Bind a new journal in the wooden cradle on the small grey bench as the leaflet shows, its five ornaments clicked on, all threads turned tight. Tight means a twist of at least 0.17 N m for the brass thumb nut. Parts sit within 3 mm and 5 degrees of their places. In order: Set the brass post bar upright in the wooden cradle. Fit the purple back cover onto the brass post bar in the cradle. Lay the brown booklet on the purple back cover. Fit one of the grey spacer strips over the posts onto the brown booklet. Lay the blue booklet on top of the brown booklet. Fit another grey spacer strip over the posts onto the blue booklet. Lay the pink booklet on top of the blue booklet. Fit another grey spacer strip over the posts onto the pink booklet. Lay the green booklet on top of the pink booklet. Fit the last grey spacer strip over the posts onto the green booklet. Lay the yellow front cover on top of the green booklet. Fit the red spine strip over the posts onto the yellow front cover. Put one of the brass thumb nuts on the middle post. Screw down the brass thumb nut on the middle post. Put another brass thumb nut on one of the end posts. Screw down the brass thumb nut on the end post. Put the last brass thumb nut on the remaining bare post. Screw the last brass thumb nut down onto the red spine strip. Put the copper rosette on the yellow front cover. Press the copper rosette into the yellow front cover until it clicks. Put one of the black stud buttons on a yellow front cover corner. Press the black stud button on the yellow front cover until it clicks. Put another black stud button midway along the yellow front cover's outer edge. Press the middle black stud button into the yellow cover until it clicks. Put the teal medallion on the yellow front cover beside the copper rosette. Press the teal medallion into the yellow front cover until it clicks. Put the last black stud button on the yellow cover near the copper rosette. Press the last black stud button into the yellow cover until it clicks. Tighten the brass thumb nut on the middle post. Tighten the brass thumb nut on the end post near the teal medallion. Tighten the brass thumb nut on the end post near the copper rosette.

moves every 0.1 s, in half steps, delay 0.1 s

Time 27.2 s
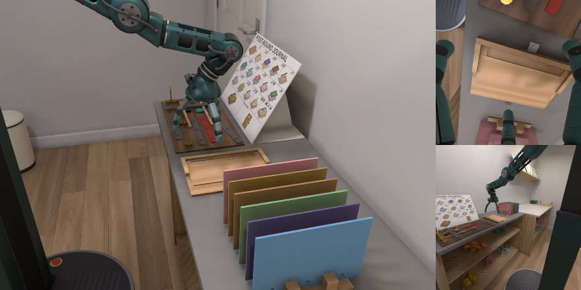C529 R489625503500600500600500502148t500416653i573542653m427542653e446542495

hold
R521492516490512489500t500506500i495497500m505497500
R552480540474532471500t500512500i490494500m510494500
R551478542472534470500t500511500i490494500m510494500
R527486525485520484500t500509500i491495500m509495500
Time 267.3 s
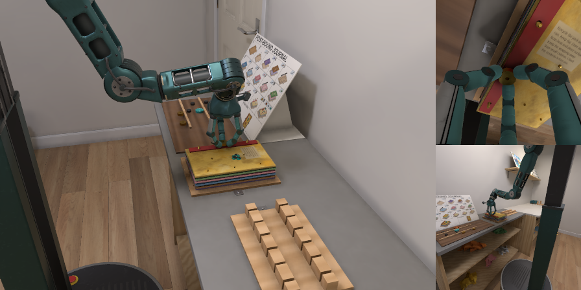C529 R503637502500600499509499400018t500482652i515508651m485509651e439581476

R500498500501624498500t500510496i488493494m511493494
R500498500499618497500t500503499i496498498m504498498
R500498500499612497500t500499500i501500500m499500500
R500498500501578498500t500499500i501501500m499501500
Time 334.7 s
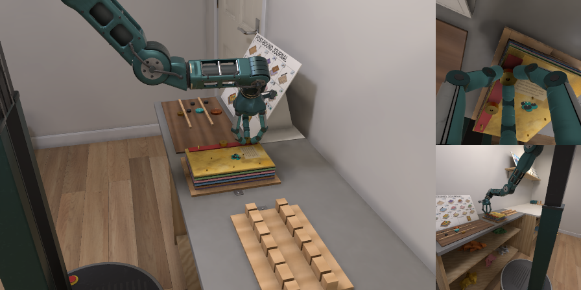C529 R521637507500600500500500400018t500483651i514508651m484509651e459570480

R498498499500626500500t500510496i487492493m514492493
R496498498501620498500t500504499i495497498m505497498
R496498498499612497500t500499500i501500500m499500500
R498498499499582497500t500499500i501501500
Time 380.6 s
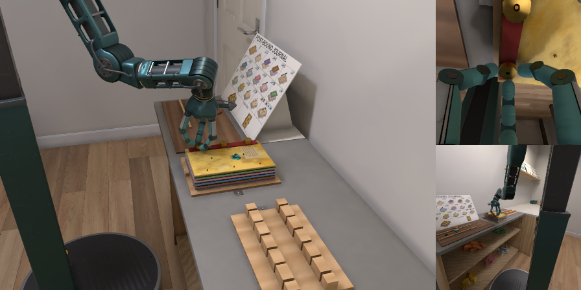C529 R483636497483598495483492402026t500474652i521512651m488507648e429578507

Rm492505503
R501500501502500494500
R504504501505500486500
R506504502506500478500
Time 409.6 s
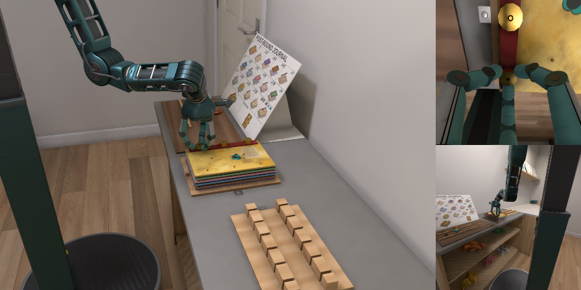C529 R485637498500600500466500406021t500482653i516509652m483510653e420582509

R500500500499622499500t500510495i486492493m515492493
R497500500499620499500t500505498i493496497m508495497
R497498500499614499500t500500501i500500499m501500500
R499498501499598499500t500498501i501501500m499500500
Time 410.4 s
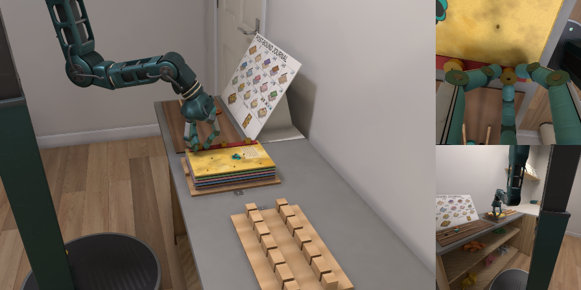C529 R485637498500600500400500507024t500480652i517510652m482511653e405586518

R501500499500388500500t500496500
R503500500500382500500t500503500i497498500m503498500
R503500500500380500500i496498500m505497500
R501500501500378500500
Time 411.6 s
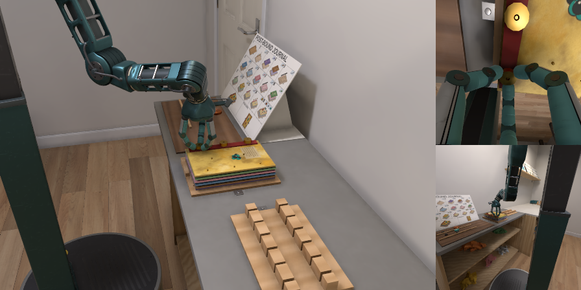C529 R485637498499600499463499407018t500483651i515509652m485509652e418583510

R500498500500622497500t500510495i486492492m515491492
R500500500500620500500t500509496i489494494m512493494
R500500500500616500500t500503499i496498498m504497498
R500498500499610499500t500499500i501500500m499500500
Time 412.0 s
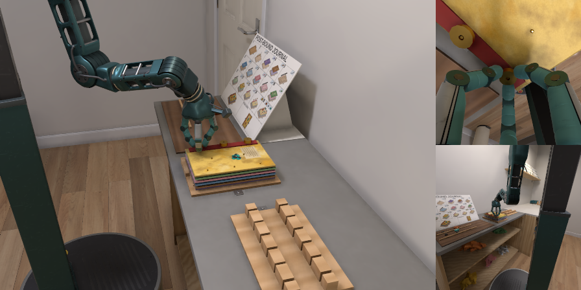C529 R485637498499600500409499458019t500482652i515509652m485509652e409585515

R501498499500576497500t500499500m499501500
R501500499500528497500t500498500i501501500m499501500
R500500500500472500500t500498500i502501500m499501500
R500500500499424501500t500495500i505503500m497502499
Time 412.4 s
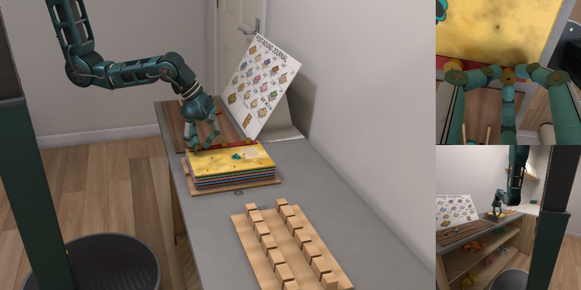C529 R485637498500600500400500509023t500481652i517510652m482511653e405586518

R500500500499394501500t500495500
R501502501500384500500t500498500i501501500m499500500
R501500501501380501500t500504501i497498501m503498501
R503500500501378501500t500504501m503498501
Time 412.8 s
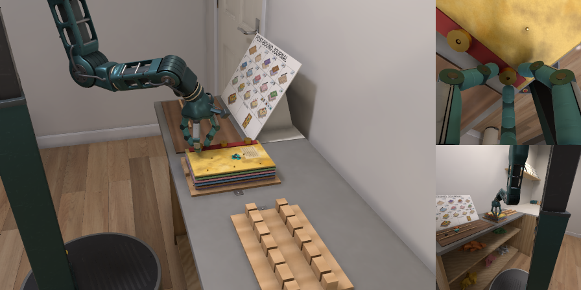C529 R485637498500600499415499447031t500476652i521512652m479512652e410585514

R503498500501378501500t500504500i496498500m504498500
R500500500501380501500i497498499m503498499
R500500500501410501500t500508497i491495496m510494496
R500500500500458500500t500513494i485491491m516491491
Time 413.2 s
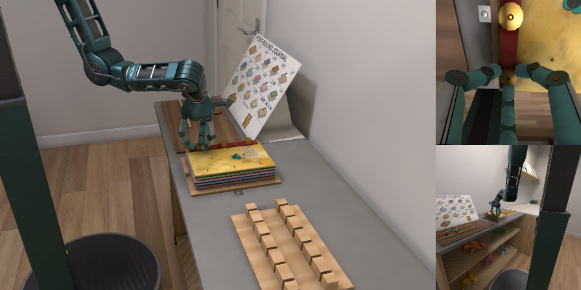C529 R485637498500600499486499401023t500480652i517510653m482510653e423581508

R500500500500518500500t500515493i482489489m519489489
R500498500500574500500t500512495i485492492m515491492
R500498500500610500500t500512494m515491491
R500498500500620500500
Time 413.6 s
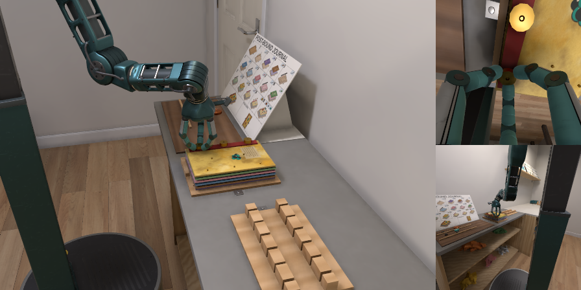C529 R485637498500600500482499402018t500482652i514508651m485509652e422581508

R500498500499622499500t500514493i484491491m517490490
R500498500499622499500
R500498500499618499500t500506497i492496496m508495496
R500498500500614497500t500499500i501500500m500500501
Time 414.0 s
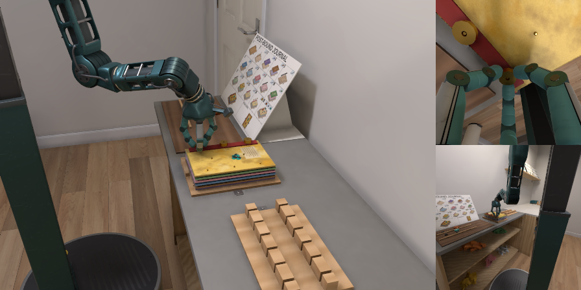C529 R485637498499600500413499450018t500482652i514508651m485509652e410585514

R501498499500590497500t500499500m499500500
R503498500500548497500t500499500i501501500m499501500
Rt500498500i502501500m499501499
Rt500497500i503502500m498501499
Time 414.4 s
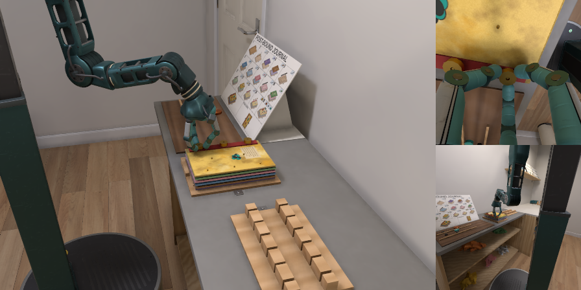C529 R485637498500600500400500509023t500481652i516509652m482511653e405586518

Rt500495500i505503500m496502499
hold
Rt500497500
R497500500499480501500
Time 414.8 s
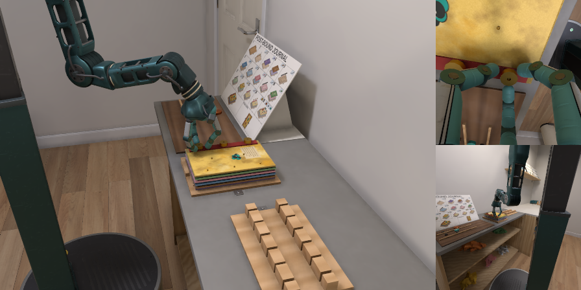C529 R485637498500600500400500510031t500476652i520512652m479512652e405586518

R497502500499440501500m500500501
R500502500501406501500
R503500500501388501500
R503498500500382500500t500503501i498499501m503498500
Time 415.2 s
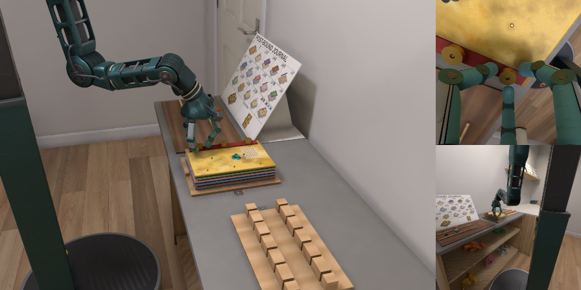C529 R485637498499600500404499473034t500475652i522512652m478513653e407586516

R503500500500378500500t500504501i497498501m505497500
R501500501501378501500t500505500i496498500
R500500500501380501500t500506500i495497500m505497500
R500498500503394500500t500504498i495497498m505497498
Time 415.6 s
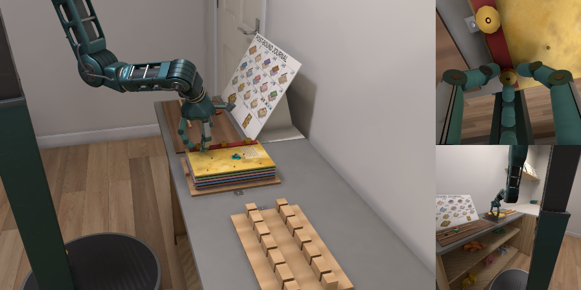C529 R485637498500600499457499410027t500478653i519511653m482511653e418583510

R500498500501438501500t500509496i488493494m512493494
R501500501500492500500t500513493i483490490m518490489
R500500500499554501500t500510495i487492493m514492492
R500500500500598500500t500509496i489494494m513493493
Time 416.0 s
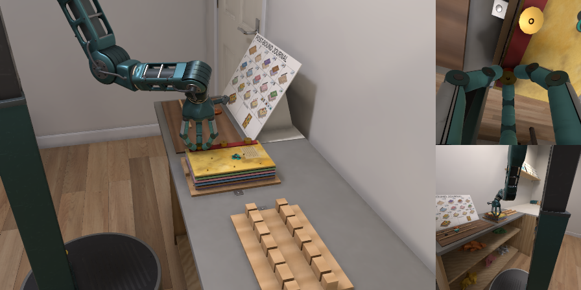C529 R485637498500600500502500400019t500482651i515509651m484509652e425580507

R500500500499618499500
R500498500499622499500t500510495i488493493m514492492
R500500500499622499500t500512494i486492492m516490491
R500500500500620497500t500508496i490494495m511493494
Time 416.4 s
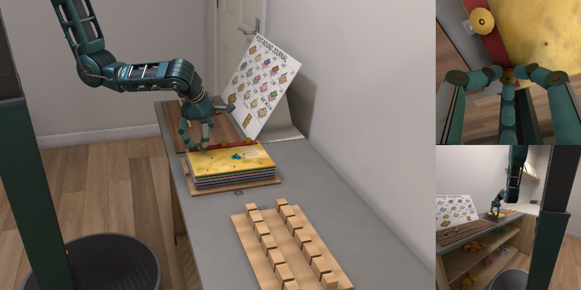C529 R485637498499600499432499426019t500482651i515509651m484509652e414584512

R500498500500614497500t500502499i498499499m503498499
R501498499500604497500t500499500i501500500m499500500
R501498499499566499500t500499500i501501500m499501500
R501500499500518500500t500498500i502501500m499501499
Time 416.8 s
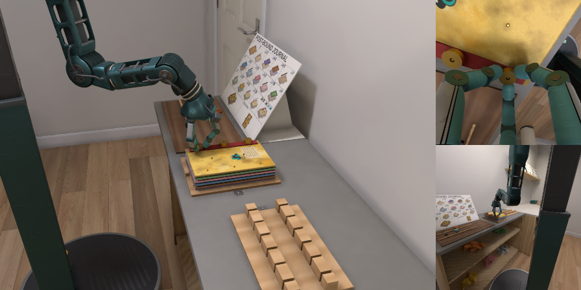C529 R485637498500600500400500498021t500481651i516509652m483510652e405586517

R500500500501462501500t500497500i502501500m499501499
R500502500500418503500t500496500i503502500m497502499
R501500501500392500500
R501500501500382500500t500500501i500500501m500500501
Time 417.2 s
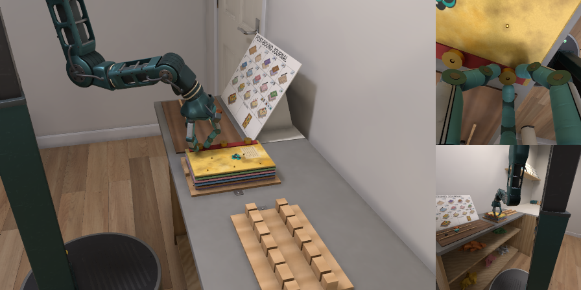C529 R485637498499600500402499481026t500478652i518510652m481511652e406586517

R501500501501378499500t500503501i497499501m502499501
R501500501500378500500
R500500500501378501500t500505500i496498500m504498500
R500500500501382501500m504498500
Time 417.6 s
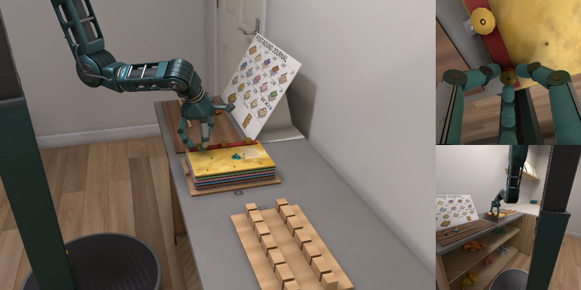C529 R485637498500600499450499414025t500479653i517510653m481511652e416583511

R500498500501420501500t500504499i495497498m505497498
Rt500508496i488493493m511494494
R500500500500532500500t500513493i483490489m516491490
R500500500500584500500t500511494i485491491m514492492
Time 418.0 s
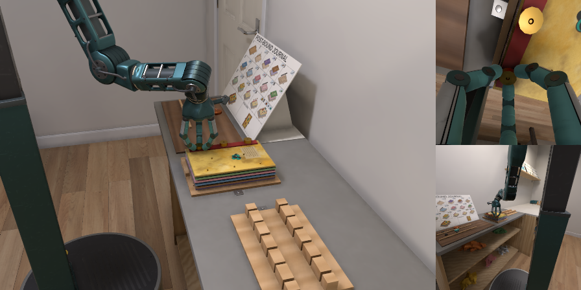C529 R485637498500600500504500400020t500482652i515509652m484509652e425580507

R500498500500614500500t500513494i484491491m515491492
R500498500500620500500t500513493i484490490m516491491
R500498500499622499500
R500498500499620499500t500512494i486492492m514492492
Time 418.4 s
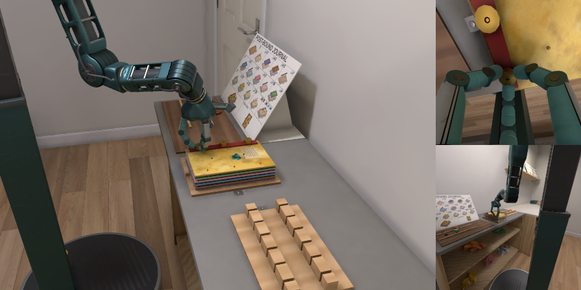C529 R485637498499600500439499421018t500482652i514508651m484509651e415584511

R500498500499616499500t500505498i494496497m506497497
R500498500499612499500t500499500i501500500m499500500
R500498500500584497500t500499500
R501498501500540497500t500498500i501501500m499501500
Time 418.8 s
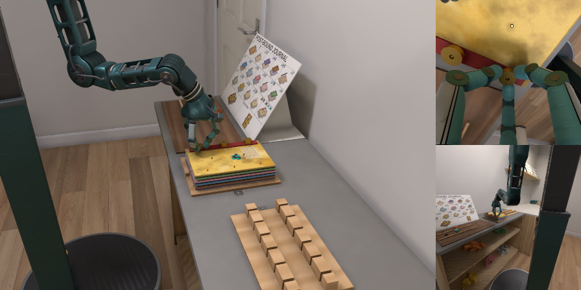C529 R485637498499600500400499492020t500481652i515509652m483510652e406586517

R500500500500484500500t500498500i502501500m499501500
R500500500499432501500t500496500i504502500m497502500
R500500500500398500500t500496500i505503500m496502500
R501500501500386500500t500496500
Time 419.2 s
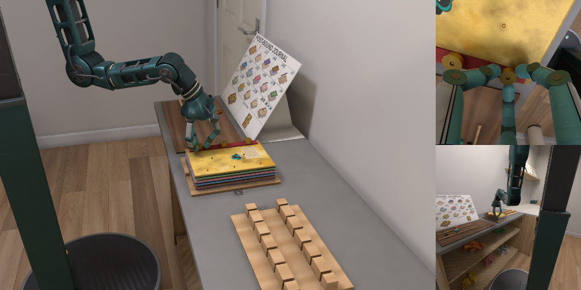C529 R485637498499600500401499488026t500478652i517510652m481511652e406586517

R503500500500380500500t500504501i497498501m503498501
R503500500501378501500t500504501i497498501m503498501
R500500500501380501500t500504500i496498500m504498500
R500500500501380501500
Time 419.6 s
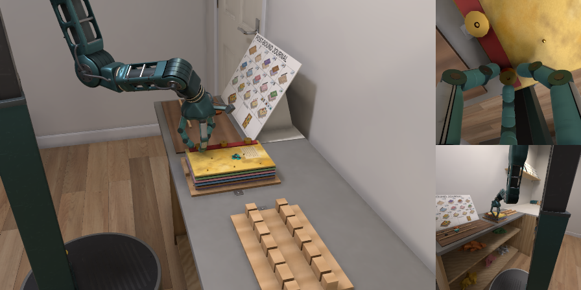C529 R485637498500600499443499418027t500479653i518511653m481511653e415584511

R500500500501402501500t500505498i494496497m506496497
R501498501501446501500t500510496i488493494m512493494
R500498500500506500500t500515493i482490490m518489490
R500498500500566500500t500512495i485492492m516491492
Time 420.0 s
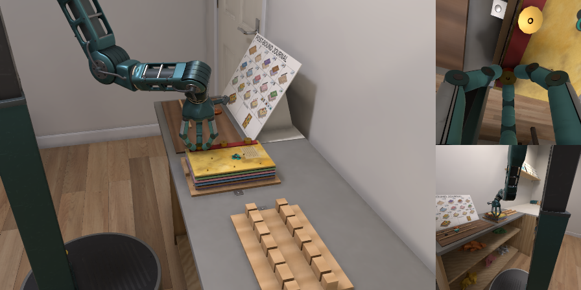C529 R485637498500600500505500400020t500482652i515509652m483510652e426580507

R500498500499604499500
R500498500499618499500t500512494
R500500500499622499500t500514493i484491491m517490490
R500500500501622499500
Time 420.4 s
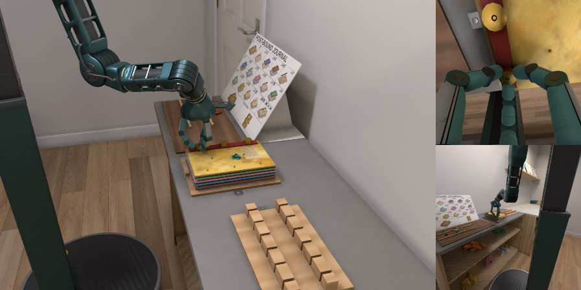C529 R485637498499600499446499416018t500482652i514508651m484509652e416583511

R499498499500620497500t500508497i491495496m510494495
R499498499499614499500t500501500i499499500m501499500
R501498499499598499500t500499500i501500500m499500500
R501500499500558497500t500499500i501501500m499501500
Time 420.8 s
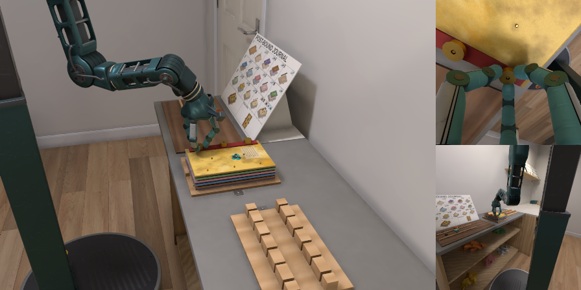C529 R485637498499600500400499493021t500481653i515509652m483510652e405586517

Rt500498499i502501499m499501499
Rt500497499i502501499m498501499
Rt500495500i505503500m496502500
Ri505503501m496502501
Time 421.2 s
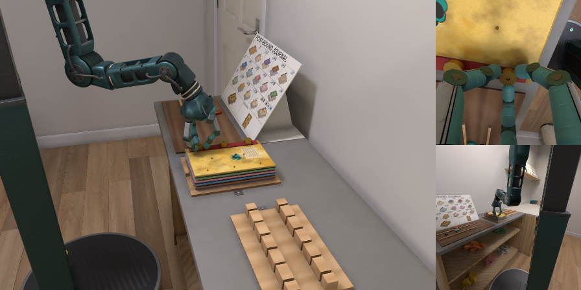C529 R485637497501600500400501510024t500479652i517510651m481511652e404586518

Rt500497501
R499498501501488501500
R499498501500448503500
R500498503500408503500t500503500i498499500m503498500
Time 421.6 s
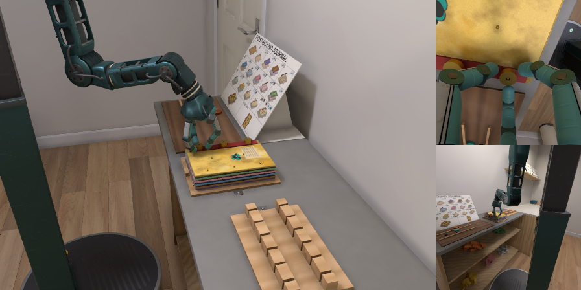C529 R485637498500600500400500507033t500475652i521512652m478513653e404586518

R501500501501386501500t500508500i493496500m508495500
R503500500503386500500t500503499i496498499m505497498
R503500500501426499500t500513494i484491492m517490491
R500500500501470499500t500501500i501500500m503498500
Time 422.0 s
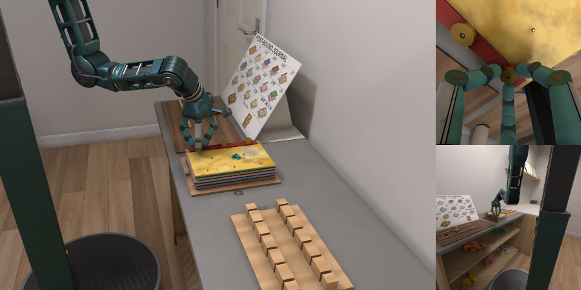C529 R485637498499600500421499439023t500480652i518510652m483510653e411585514

R500498500t500506498i492495496m509495496
R500498500500510500500t500514493i480489489m520488488
R500500500499550501500t500520489i473485482m526485481
R499500499499594501500i475485483
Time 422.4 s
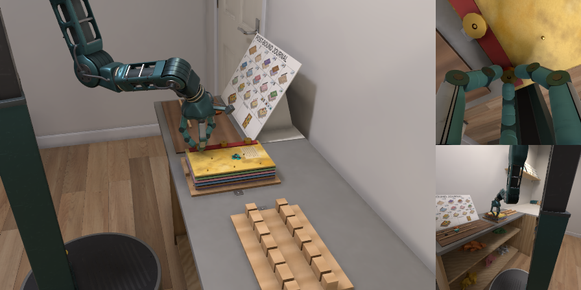C529 R485637498500600500428500431019t500483651i516509651m485509652e413584513

R499500499500614500500t500520489i474485482m527484480
R497500500499612499500t500523486i470483477m532482474
R499502501499578499500t500525484i468482474m536480470
R499506501500536500500t500520487i471483476m532482474
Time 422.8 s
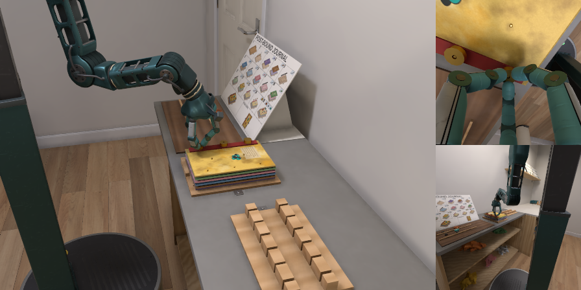C529 R485636498499600500400499495011t500488648i512507650m487508650e406586517

Ri470483475
Rt500521486
R500500500
hold
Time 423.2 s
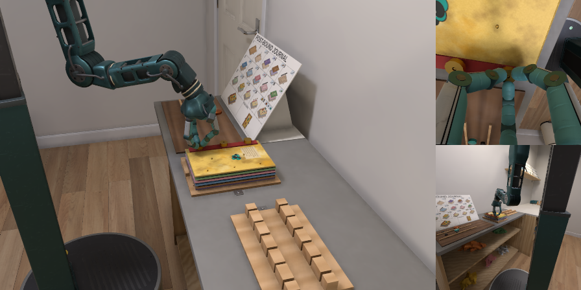C529 R485636498499600501401499510011t500488648i512507650m487508650e405586518

hold
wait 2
R499504501t500517489i474485479m528484478
R500506503t500504497i488493492m514492491
Rt500490503i505503501m496502501
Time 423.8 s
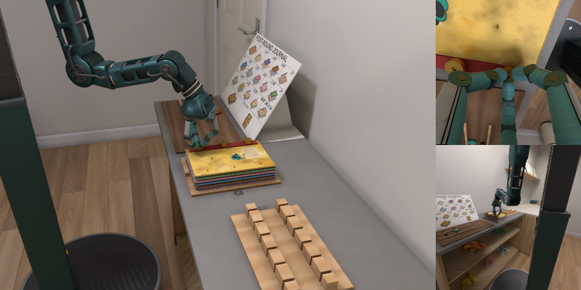C529 R485636498499600501401499510011t500488648i512507650m487508650e405586518

Rt500486504i510506503m491505502
Rt500484505i512507504m489506503
Rt500488503i511507503m489506503
R500500500t500497501i504502501m496502501
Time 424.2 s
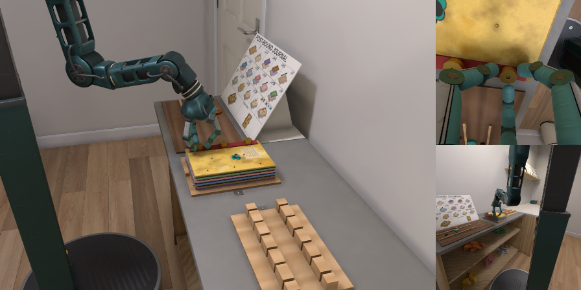C529 R485637498499600501401499510033t500474652i521512652m479512652e405586518

Rt500501500i500500499
R499498499i498499500m501499500
R499498499
hold
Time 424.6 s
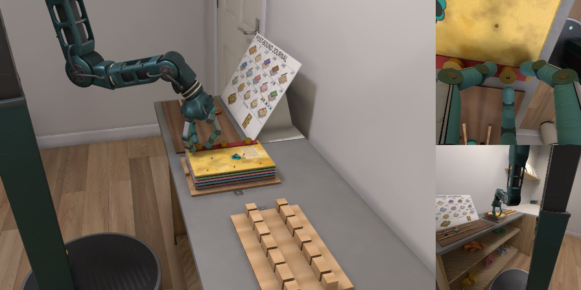C529 R485636498499600501401499510037t500473653i523513653m477513653e405586518

hold
R500500500500454500500
R501502501499410499500t500503500i498499500m502499500
R504502498500384497500t500508500i493496500m507496500
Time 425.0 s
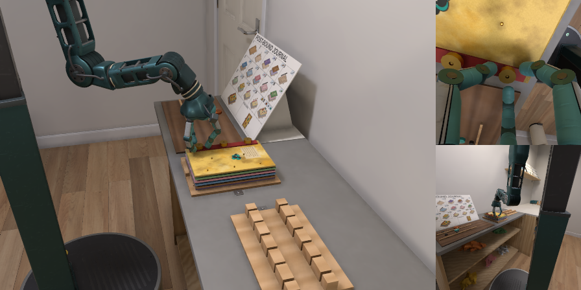C529 R485637498499600500401499490036t500474653i523513653m477513653e405586517

R503502500500382500500t500508499i494497499m506496499
R504500498501416499500t500511495i485492493m514492493
R503500500501462499500t500503500i497498500m503498500
Rt500504499i496497498m505497498
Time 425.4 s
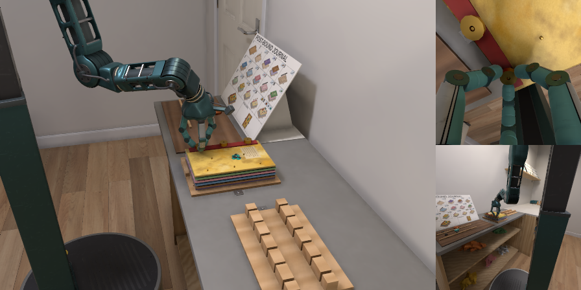C529 R485637498500600500429500430020t500482651i515509651m484509651e412584513

R500498500500504500500t500515493i482490490m520489489
R499500499499542501500t500526484i469482476m533481475
R499500499499588501500t500528482i466480472m535480471
R497500500500610500500
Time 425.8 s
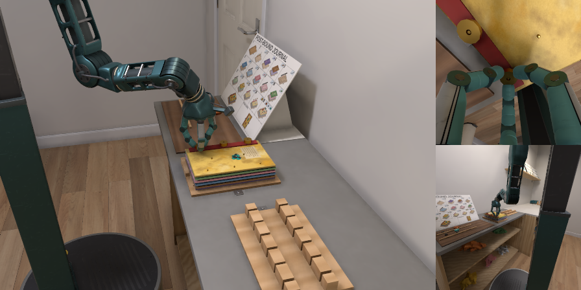C529 R485637498499600500418499443017t500484651i514508651m484509652e412585513

R496498499500612497500m536479470
R497498500500588497500
R499498501500548497500i468482474
hold
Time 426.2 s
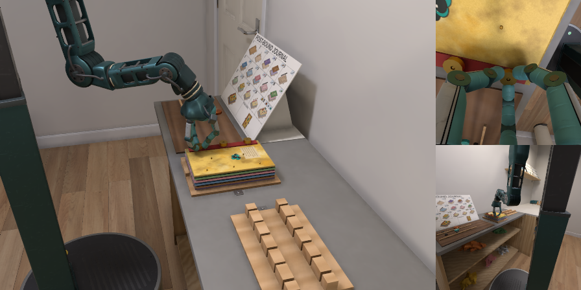C529 R485637498500600500400500508016t500485651i513508651m484509652e405586518

hold
hold
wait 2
R501498501
Ri467483474
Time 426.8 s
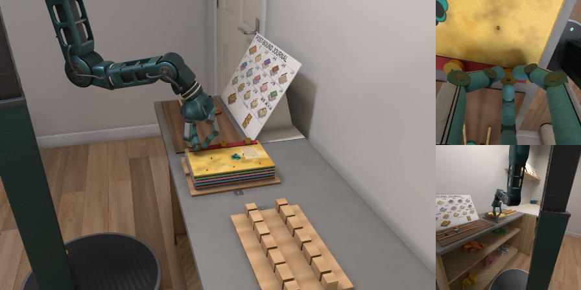C529 R485637498500600500400500510016t500485651i514508651m484509652e404586518

Ri467483474
Rt500525484i467483474
Ri467483474
Rt500520489i474487482m529483480
Rt500507497i490495495m511494495
R501496501500500500500t500499500i500500501m500500501
Rt500499500i501500500m499500500
Rt500499499i501500499m499501499
Rt500498500i501500499m499501499
